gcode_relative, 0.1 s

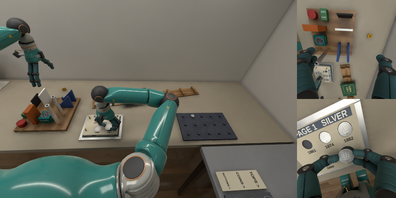R 399 -79 35, -1 -2 -100, -30 -95 2, 30, tips 0 -25 130, 12 21 131, -12 22 131. L 608 261 219, 0 0 -100, 100 0 0, 126, tips 0 83 140, 12 -82 142, -12 -82 142. Base. Camera -32 -229 651, 72 -9 -68, -6 -100 6

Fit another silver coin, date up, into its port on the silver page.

T1 G91 G1 X0.1 Y0.0 Z-3.0 A0.3 B-0.4 C0.5 S14.8
T2 G91 G1 X0.0 Y0.0 Z0.0 A0.0 B0.0 C0.0 S125.8
